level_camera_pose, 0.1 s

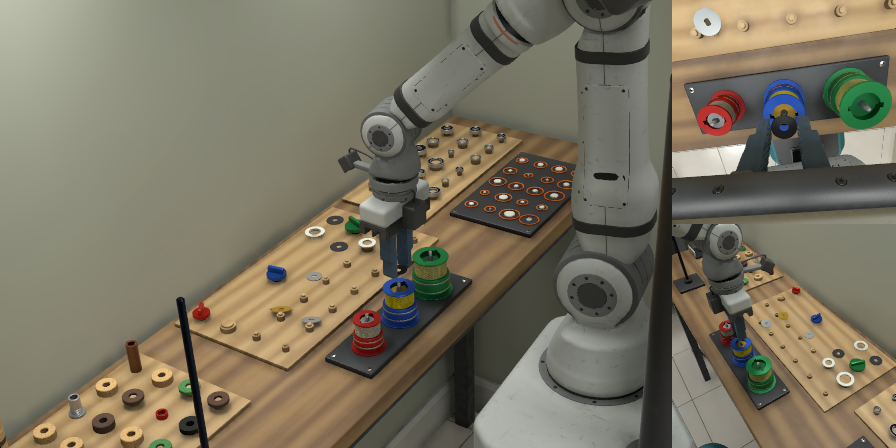R 30 887 1407, -1 100 0, 63 0 78, 25. Camera 994, -3 50 87, 100 7 0
R507722602499600500563500578025

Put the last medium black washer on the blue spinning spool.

R507726602499600500563500578023
